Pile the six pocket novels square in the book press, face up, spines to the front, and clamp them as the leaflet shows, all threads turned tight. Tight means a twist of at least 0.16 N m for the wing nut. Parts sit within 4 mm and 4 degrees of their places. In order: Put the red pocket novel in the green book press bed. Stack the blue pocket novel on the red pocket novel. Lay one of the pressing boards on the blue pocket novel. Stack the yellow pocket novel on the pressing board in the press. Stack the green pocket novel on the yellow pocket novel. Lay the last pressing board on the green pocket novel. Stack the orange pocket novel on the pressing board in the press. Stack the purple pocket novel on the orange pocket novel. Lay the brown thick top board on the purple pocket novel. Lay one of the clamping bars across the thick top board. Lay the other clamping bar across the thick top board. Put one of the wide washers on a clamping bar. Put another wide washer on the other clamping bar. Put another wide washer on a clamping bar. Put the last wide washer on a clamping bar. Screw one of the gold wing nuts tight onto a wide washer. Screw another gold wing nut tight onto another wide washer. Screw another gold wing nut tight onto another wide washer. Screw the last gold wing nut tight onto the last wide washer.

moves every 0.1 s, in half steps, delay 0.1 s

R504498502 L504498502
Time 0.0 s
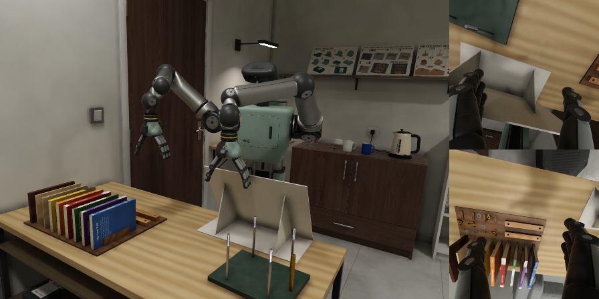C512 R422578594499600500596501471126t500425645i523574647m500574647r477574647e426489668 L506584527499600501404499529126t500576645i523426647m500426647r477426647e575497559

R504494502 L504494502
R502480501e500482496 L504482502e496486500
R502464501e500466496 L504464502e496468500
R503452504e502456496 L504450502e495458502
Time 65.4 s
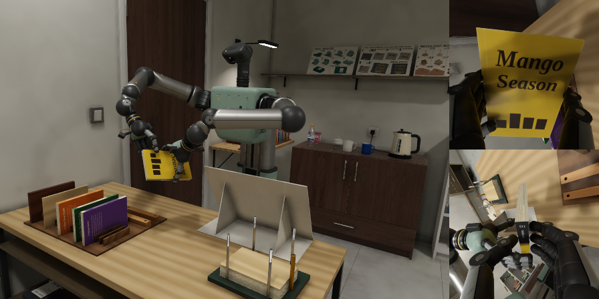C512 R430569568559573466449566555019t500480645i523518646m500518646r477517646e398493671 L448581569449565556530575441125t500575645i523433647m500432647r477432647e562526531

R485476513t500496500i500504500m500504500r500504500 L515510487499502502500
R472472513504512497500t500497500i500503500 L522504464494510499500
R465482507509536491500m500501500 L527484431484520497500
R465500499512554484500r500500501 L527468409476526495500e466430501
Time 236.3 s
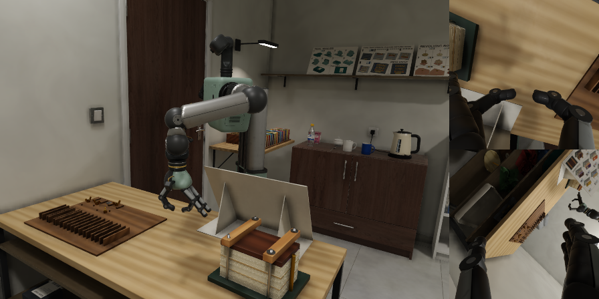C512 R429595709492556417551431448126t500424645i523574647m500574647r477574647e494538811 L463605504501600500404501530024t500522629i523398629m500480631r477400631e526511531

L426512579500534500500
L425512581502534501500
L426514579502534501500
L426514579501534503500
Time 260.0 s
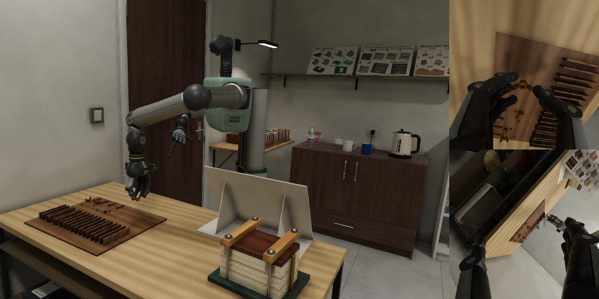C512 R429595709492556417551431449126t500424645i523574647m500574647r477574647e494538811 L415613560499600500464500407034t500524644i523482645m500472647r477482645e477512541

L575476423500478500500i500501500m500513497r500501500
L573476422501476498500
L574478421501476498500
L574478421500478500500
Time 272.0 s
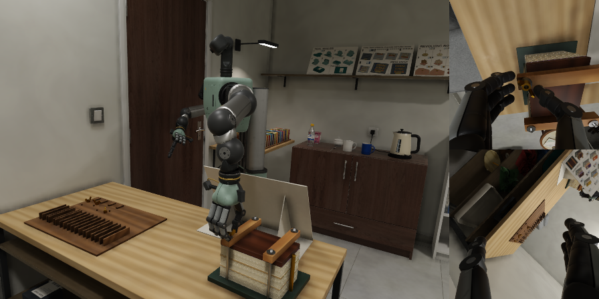C512 R429595708492556417551431448126t500424645i523574647m500574647r477574647e494538811 L507600460501600501569499572030t500524645i523476646m500477647r477477647e518515531

L501498507t500498500i500502500m500503500r500502500
Lt500499501i500503501m500504501r500503501
Li500499500m500499500r500499500
Lt500496499i500502499m500502499r500502499
Lt500500501i500502500m500501500r500502500
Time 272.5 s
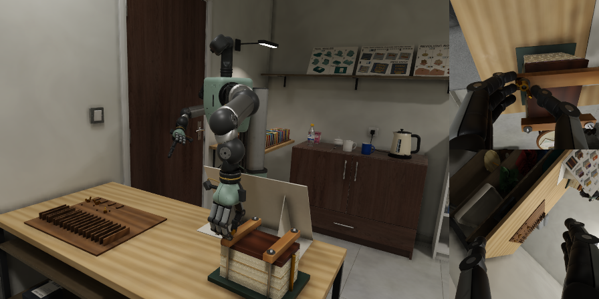C512 R429595708492556417551431448126t500424645i523574647m500574647r477574647e494538811 L508601461501600501568499573022t500520645i523479646m500480646r477479646e520514531

Lt500498499m500502500
Lt500495499i500503500m500504500r500503500
L499496506t500502500i500501500m500501500r500501500
hold
hold
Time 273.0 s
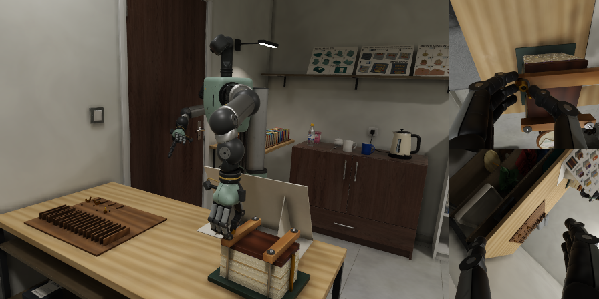C512 R429595708492556417551431448126t500424645i523574647m500574647r477574647e494538811 L507600462501600501568499573017t500517644i523482646m500483646r477482646e521514531

Lt500502501m500499501
hold
L501496503499502502500
L501496503499534502500
L501496503499574502500
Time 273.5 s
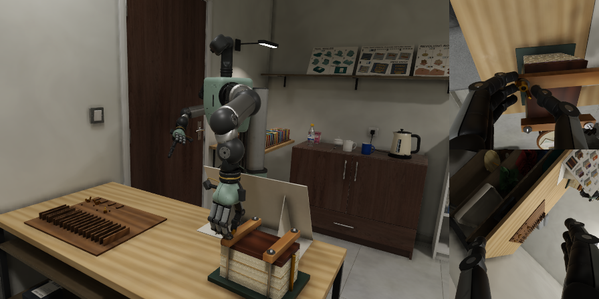C512 R429595708492556417551431448126t500424645i523574647m500574647r477574647e494538811 L507600462500600501569499573021t500520645i523482646m500481647r477482646e522514531

L500498504499582502500
L501498503500572500500
L501498503500554500500
L500498504500540500500
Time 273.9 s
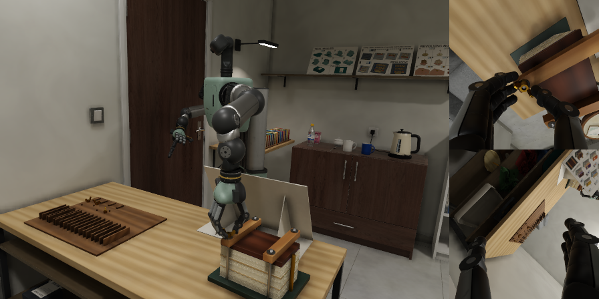C512 R429595708492556417551431448126t500424645i523574647m500574647r477574647e494538811 L507600461500600500596500527022t500521645i523482646m500481647r477482646e524514531

L501498503500532500500m500500499
L501496503500530500500
L501496503500530500500
L501498503500530500500
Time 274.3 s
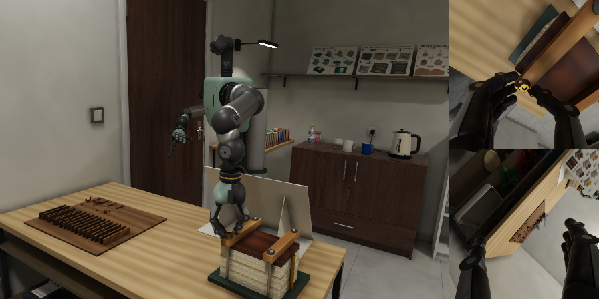C512 R429595708492556417551431448126t500424645i523574647m500574647r477574647e494538811 L507600462500600499600500500022t500521645i523482646m500481647r477482646e525513531

L501498503500530500500
L501496503500530500500
L501496503500530500500
L501498503500530500500t500499499
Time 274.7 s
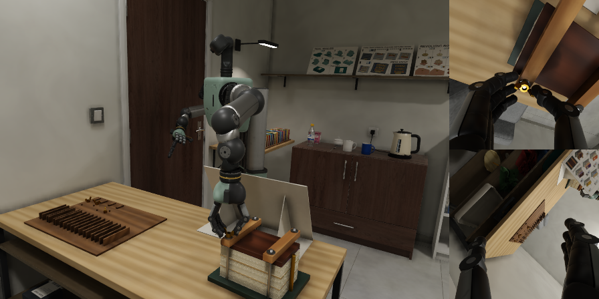C512 R429595709492556417551431448126t500424645i523574647m500574647r477574647e494538811 L507600462500600499598500478023t500521645i523482646m500481646r477482646e525513531

L501498503500524500500
L501496503500516500500t500498499
L501496503500512500500m500502500
L501498503500500500500
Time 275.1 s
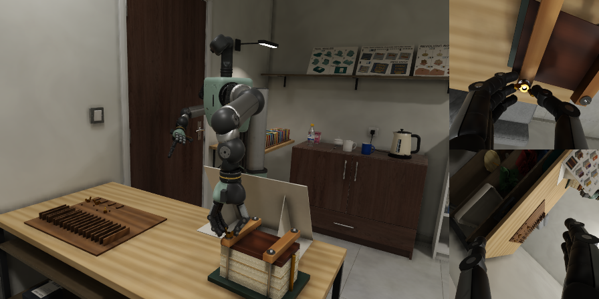C512 R429595708492556417551431448126t500424645i523574647m500574647r477574647e494538811 L507600462500600499592500462024t500521645i523482646m500480646r477482646e525513531

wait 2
Lt500497500m500502500
hold
Lt500499500i500498501m500501500r500498501
L501496503500490500500m500500499
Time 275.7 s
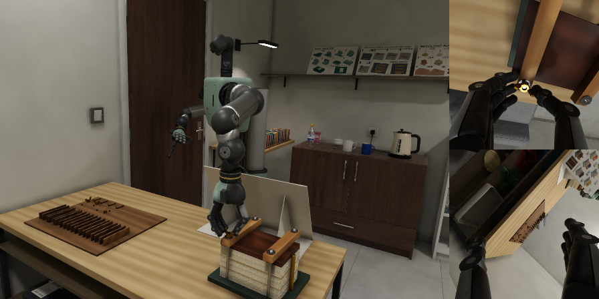C512 R429595708492556417551431448126t500424645i523574647m500574647r477574647e494538811 L507600462500600500593500462023t500521645i523482646m500481647r477482646e524513531

L501496503500474500500t500500499r500498500
L500486504500478500500i500499500
L496470507m500499500
L493458510t500501500r500499500
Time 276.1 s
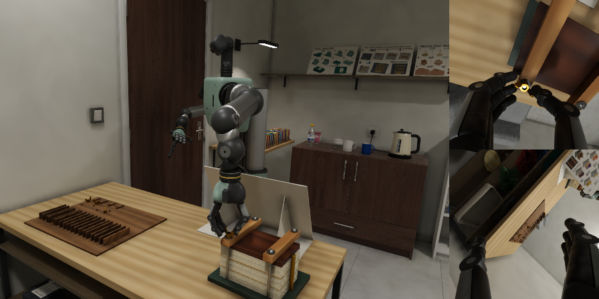C512 R429595708492556417551431448126t500424645i523574647m500574647r477574647e494538811 L507599462500600500597500474022t500521645i523480647m500481646r477480647e524513531

L484464519498504499500t500504501i500497500m500496501r500497501
L465482534498508499500i500496500r500496501
L450494547500510500500t500504500i500497500r500497500
L440498555502512501500t500503500i500498500m500498500
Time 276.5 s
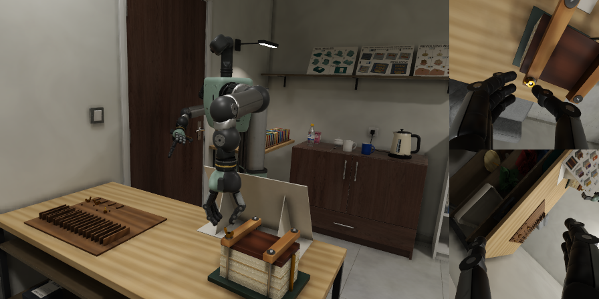C512 R429595709492556417551431448126t500424645i523574647m500574647r477574647e494538811 L503593466500600499596500472027t500523645i523478647m500478647r477478647e530510532

L430498562502514501500t500505500i500496500m500496500r500496500
L423498567500516500500t500502500i500498500m500498500r500498500
L420498572500516500500t500505500i500495500m500495500r500495500
L420500577502516501500t500502500i500499500m500498500r500498500
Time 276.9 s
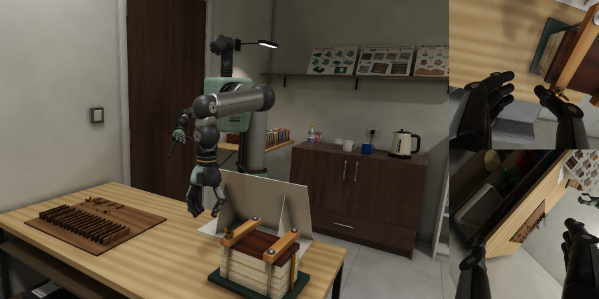C512 R429595708492556417551431448126t500424645i523574647m500574647r477574647e494538811 L488593478500600499592499462034t500527645i523474647m500475647r477475647e534509533

L421500575502516501500t500505500i500496500m500495500r500495500
L420502572502516501500t500505500i500495500m500495500r500495500
L418504571501518503500e465492494
L418508571501518503500e458492495
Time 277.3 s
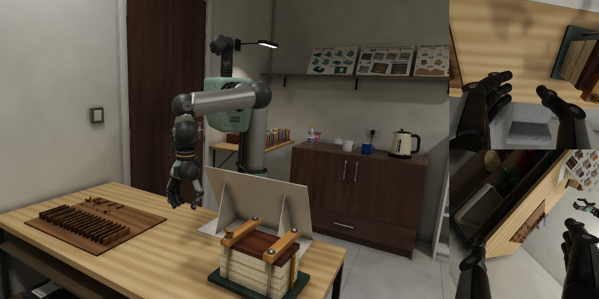C512 R429595709492556417551431448126t500424645i523574647m500574647r477574647e494538811 L470594495501600499587499451042t500531645i523471647m500471647r477471647e530507532

L420510572502516501500e446486496
L418510571502516501500e441480498
L421512571499516502500e437480501
L420512572499516502500
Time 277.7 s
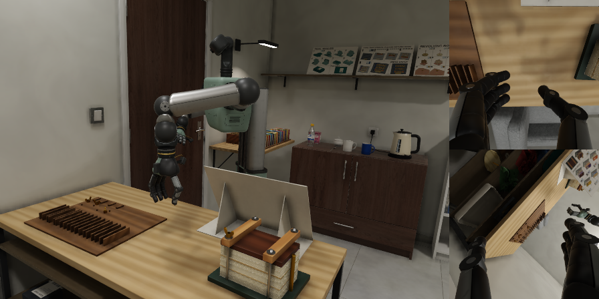C512 R429595709492556417551431448126t500424645i523574647m500574647r477574647e494538811 L452596510501600500580499440047t500533645i523468647m500468647r477468647e519504531

L423514571502516501500
L421514571502516501500
L419516570499516502500
L419516570499516502500e414492521
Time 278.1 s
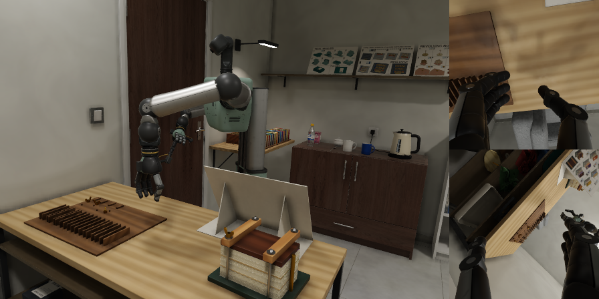C512 R429595709492556417551431448126t500424645i523574647m500574647r477574647e494537811 L435600526501600500572499431047t500533645i523468647m500468647r477468647e502501533

L421518571502516501500e414494525
L421520571502516501500e414502529
L422522569499516502500e414506536
L422522569499518502500
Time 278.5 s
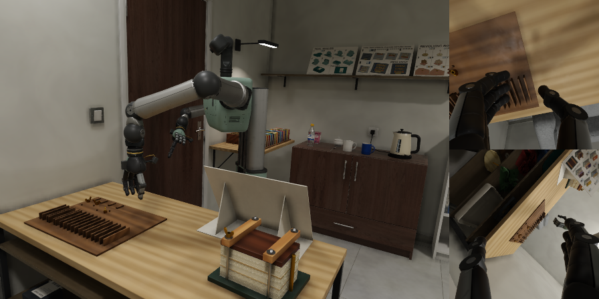C512 R429595709492556417551431448126t500424645i523574647m500574647r477574647e494538811 L417604542501600500563499423047t500533645i523468647m500468647r477468647e483500539

L422524569502518501500
L422526569502516501500
L425528568499514502500
L425530568499516502500
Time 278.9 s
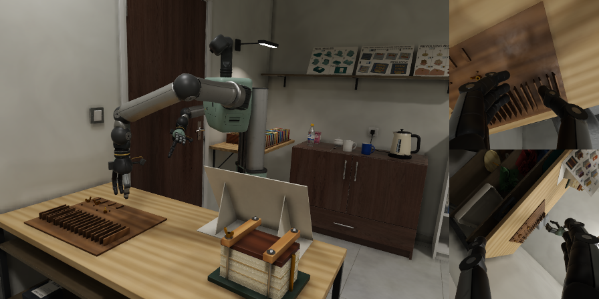C512 R429595709492556417551431448126t500424645i523574647m500574647r477574647e494538811 L400610557501600500553500415047t500533645i523468647m500468647r477468647e465503549

L423530567499516502500
L423530567499516502500
L425530568500516500500e428534594
L437538556500514500500e438540590
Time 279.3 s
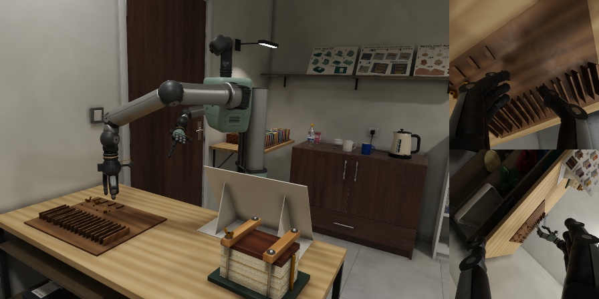C512 R429595709492556417551431448126t500424645i523574647m500574647r477574647e494538811 L383617573500600500543500410047t500533645i523468647m500468647r477468647e449510564

L460548536499508502500e464550565
L484546514501504503500e482550533
L497524501
hold
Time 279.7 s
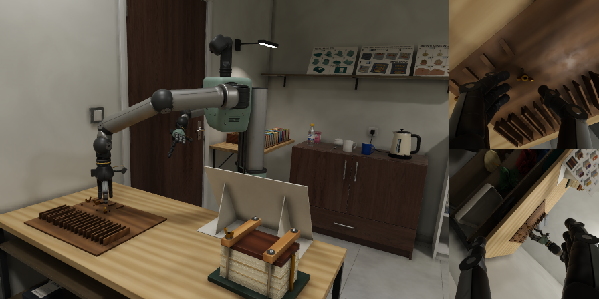C512 R429595709492556417551431449126t500424645i523574647m500574647r477574647e495538811 L373627582501600500536500407047t500533645i523468647m500468647r477468647e440520579

L503498499
hold
L503508499500498500500
L504530493498496499500
